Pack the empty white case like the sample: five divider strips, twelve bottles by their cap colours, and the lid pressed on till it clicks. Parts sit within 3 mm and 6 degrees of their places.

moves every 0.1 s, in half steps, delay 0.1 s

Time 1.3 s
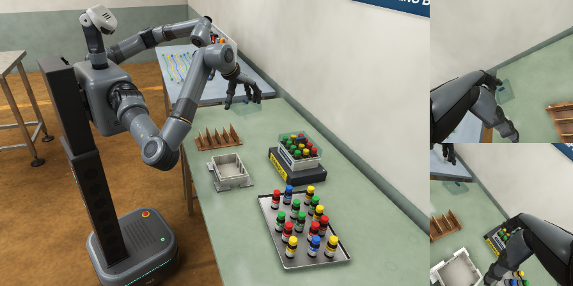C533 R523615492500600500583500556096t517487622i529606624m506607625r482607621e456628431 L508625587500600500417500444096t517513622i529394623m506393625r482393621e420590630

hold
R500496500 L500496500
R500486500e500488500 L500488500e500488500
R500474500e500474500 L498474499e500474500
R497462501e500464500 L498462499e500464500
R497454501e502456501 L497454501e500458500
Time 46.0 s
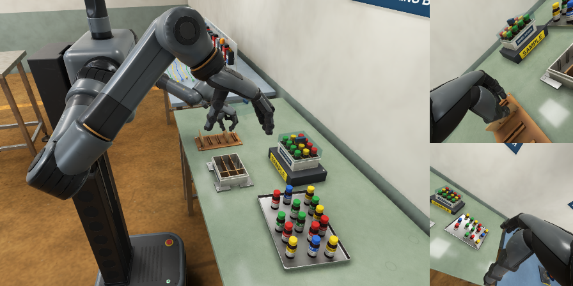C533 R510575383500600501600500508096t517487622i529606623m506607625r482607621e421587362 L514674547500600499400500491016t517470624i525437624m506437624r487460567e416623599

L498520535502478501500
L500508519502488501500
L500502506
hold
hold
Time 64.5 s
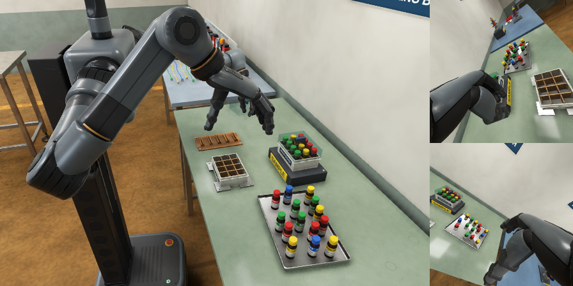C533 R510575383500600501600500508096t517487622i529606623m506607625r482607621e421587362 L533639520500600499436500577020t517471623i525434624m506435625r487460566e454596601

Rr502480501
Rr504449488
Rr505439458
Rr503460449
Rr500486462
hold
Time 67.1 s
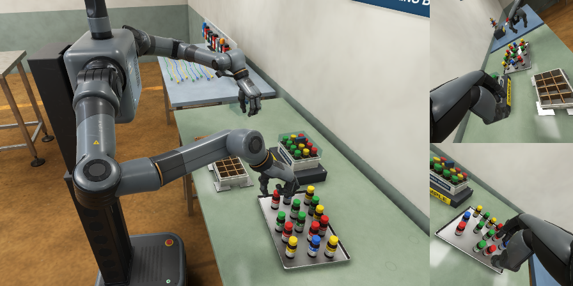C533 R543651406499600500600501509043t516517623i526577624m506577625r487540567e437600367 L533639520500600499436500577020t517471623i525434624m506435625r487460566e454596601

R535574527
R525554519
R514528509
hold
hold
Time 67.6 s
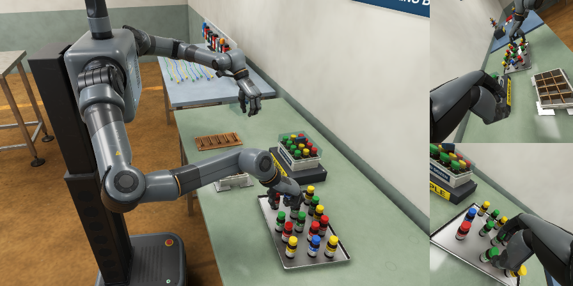C533 R551669412500600500600500509044t516517623i526577624m506577625r487540567e444612376 L533639520500600499436500577020t517471623i525434624m506435625r487460566e454596601

hold
hold
hold
hold
R499508496t500505500i500496500m500495500
R501518492
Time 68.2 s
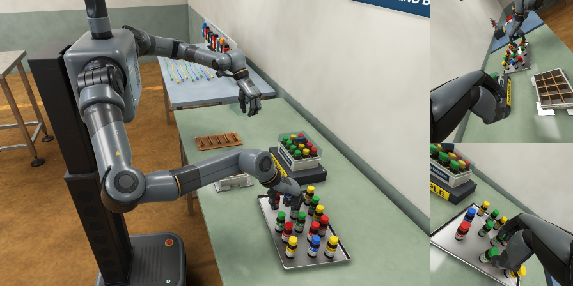C533 R551669412500600500600500509043t516517623i526577624m506577625r487540567e444612375 L533639520500600499436501577020t517471623i525434624m506435625r487460566e454596601

R502524494t500505500i500496500m500495500
R501526496t500504500i500496500m500495500
R501524498t500503500i500496500m500495500
R501522498t500503500i500496500m500495500
R500518500t500504500i500496500m500495500
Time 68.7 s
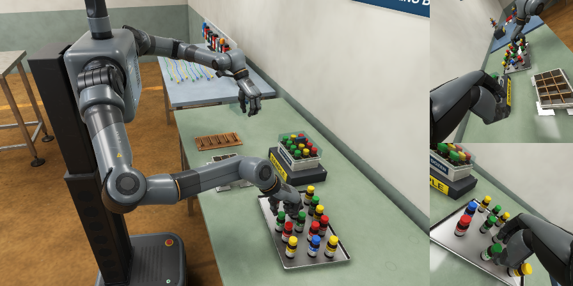C533 R551676411500600500600500509028t517524623i526569624m506568625r487540567e444615377 L533639520500600499436501577020t517471623i525434624m506435625r487460566e454596601

R500514500t500504500i500496500m500495500
R500510500t500504500i500496500m500495500
R500506500t500504500i500496500m500495500
Rt500504500i500496500m500495500
Rt501500500i500501500m500499500
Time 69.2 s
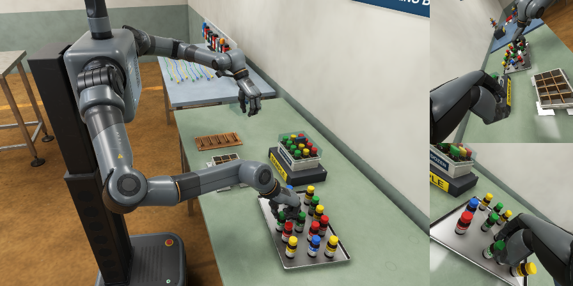C533 R551678411500600500600500509018t517528624i525564625m506561625r487540567e444616378 L533639520500600499436501577020t517471623i525434624m506435625r487460566e454596601

Rt501506498i500498499m500498498r500500499
Rt501512496i500495498m500495497r500500497
Rt501516495i499493498m500493497
Rr500500497
Rt501514496m500493497r500500497
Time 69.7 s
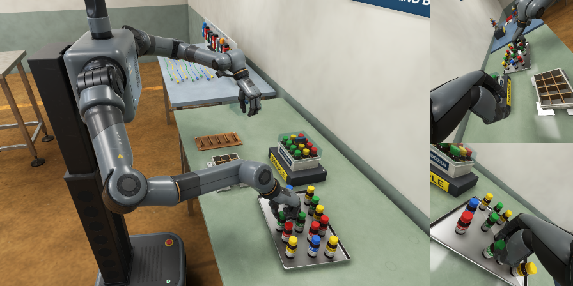C533 R551678411500600500600500509015t517530623i525564624m506561624r487540564e444616378 L533639520500600499436501577020t517471623i525434624m506435625r487460566e454596601

Rr500500497
Rr500500497
R500496500
R500472500r500501497
R497444501
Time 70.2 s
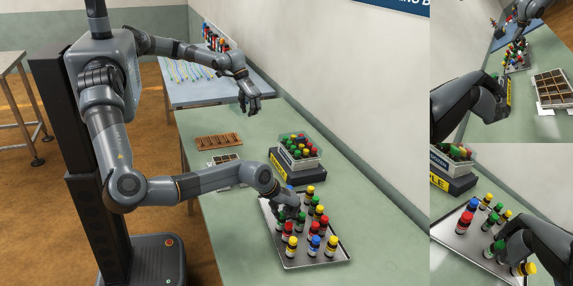C533 R551676411500600500600500509015t517530623i525564624m506561624r487541559e444615377 L533639520500600499436500577020t517471623i525434624m506435625r487460566e454596601

R491420507500496500500
R483410519500490500500r500501498
R465434545500480500500
R446466570500468500500
R437488582500464500500
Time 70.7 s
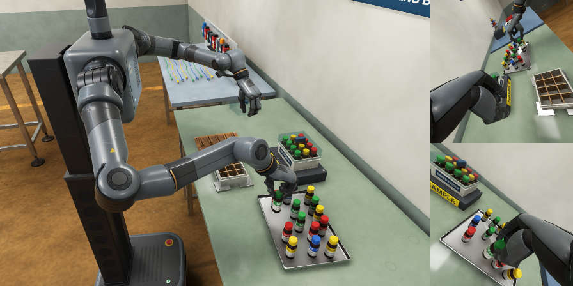C533 R546659418500600500598500520015t517530623i525564624m506561624r487542556e443608372 L533639520500600499436500577020t517471623i525434624m506435625r487460566e454596601

R437498582500462500500
R437504582499462502500
R437504584499464502500
R437502584502464501500
R437502582502462501500
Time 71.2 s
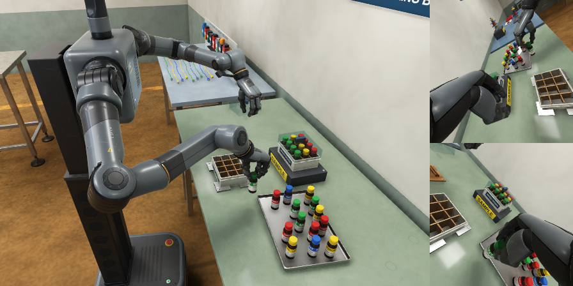C533 R528659443500600500583500555015t517530623i525564624m506561624r486542556e440607371 L533639520500600499436500577020t517471623i525434624m506435625r487460566e454596601

R437502582500462500500
R437502582500462500500
R437502582502464501500
R441504577502466501500
R456512559500474500500
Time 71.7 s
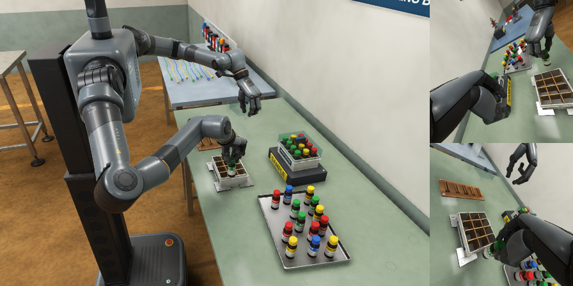C533 R511660466500600500559500580015t517530623i525564624m506561624r486542556e444611374 L533639520500600499436500577020t517471623i525434624m506435625r487460566e454596601

R473520535500484500500
R488514515 L500500500
hold
hold
R500500500
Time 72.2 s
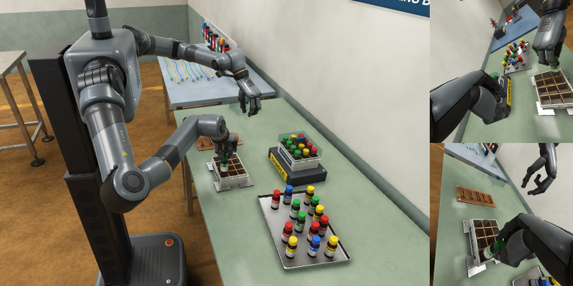C533 R508663471500600500554500584015t517530623i525564624m506561624r486542556e445613376 L533639520500600499436501577020t517471623i525434624m506435625r487460566e454596601

hold
R500500500
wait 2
R501510498501498503500
R499522497503498503500
R501528498
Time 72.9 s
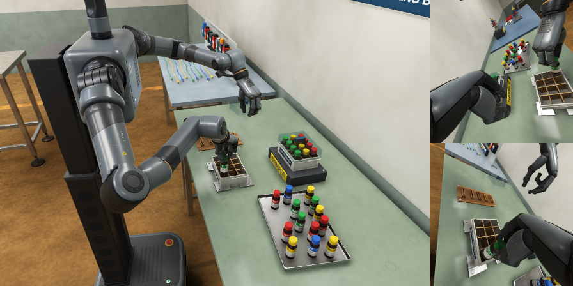C533 R508664470499600501553500585015t517530623i525564624m506561624r486542556e445613376 L533639520500600499436501577020t517471623i525434624m506435625r487460566e454596601

R500530500
R500538500
R500546500
R500544500
R502532501
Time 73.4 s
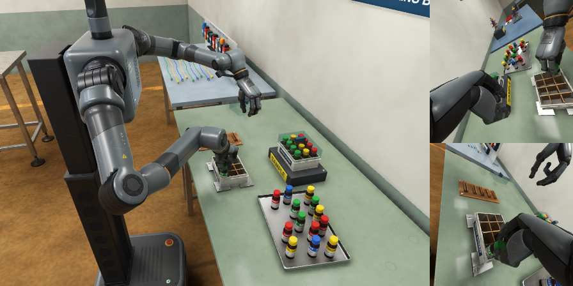C533 R508676470499600501553500585015t517530623i525564624m506561624r486542556e443617379 L533639520500600499436501577020t517471623i525434624m506435625r487460566e454596601

R500516500
hold
hold
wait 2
R500502500t500507499i500496499m500497499
Rt499500500i500499500m500499500
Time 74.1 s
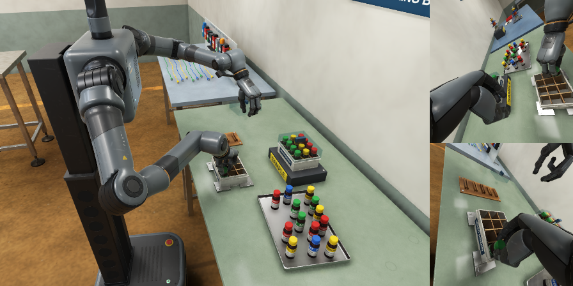C533 R508678470499600501553499585016t517530623i525564624m506561624r486542556e442618379 L533639520500600499436501577020t517471623i525434624m506435625r487460566e454596601

R500502500t500499500i500501500m500501500
Rt500499500i500502500m500502500
Rt500499500i500503500m500502500
R500496500t500498500i500503500m500503500
R498476499t500492500i501507500m500510500r500499504
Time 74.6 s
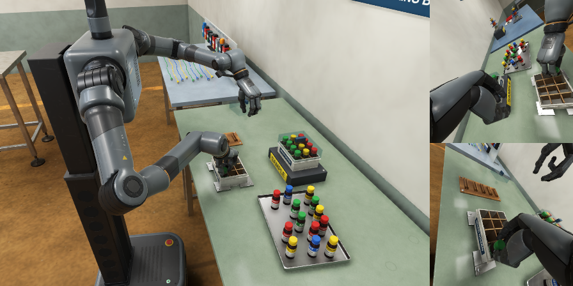C533 R508678470499600501553500585021t516527623i525567624m506564625r486542556e442618379 L533639520500600499436501577020t517471623i525434624m506435625r487460566e454596601

R501456498500502500500t500493500r500499505
R517444493500506500500r500499505
R539440484500510500500r500499506
R568456475500516500500m500501500r500499505
R592474467500522500500
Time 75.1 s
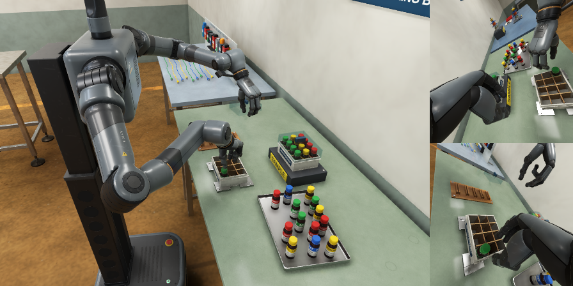C533 R516665467499600501559499580036t516521623i526573624m506573625r487540565e447613377 L533639520500600499436501577020t517471623i525434624m506435625r487460566e454596601

R604484462500524500500r500500502
R604488462498526499500
R602488464498526499500
R602486462498526499500
R604490462500526500500
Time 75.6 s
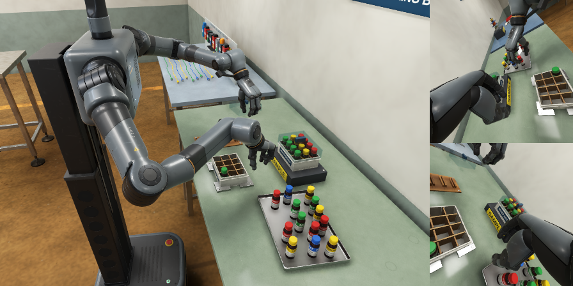C533 R544661456499600501577500564036t516520623i526573624m506573625r487540567e458613383 L533639520500600499436501577020t517471623i525434624m506435625r487460566e454596601

R604496464500526500500
R602510464499524497500
R601524466499524497500
R597536466499524497500
R592542469499522497500
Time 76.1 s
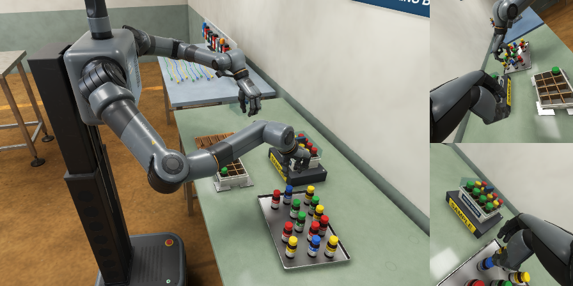C533 R572665446499600501590500544036t516520623i526573624m506573625r487540567e471613395 L533639520500600499436500577020t517471623i525434624m506435625r487460566e454596601

R575540473498518499500
R553530481498514499500
R527518490499508497500
R507506498
hold
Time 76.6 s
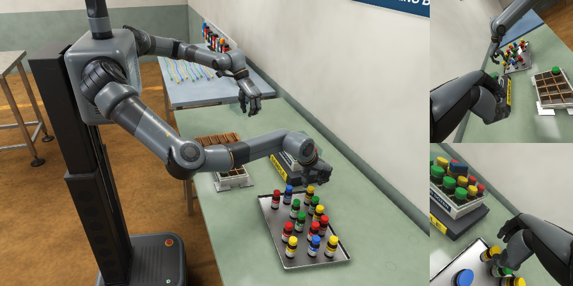C533 R584672441499600500594501535036t516520623i526573624m506573625r487540567e478613404 L533639520500600499436500577020t517471623i525434624m506435625r487460566e454596601

hold
hold
hold
hold
hold
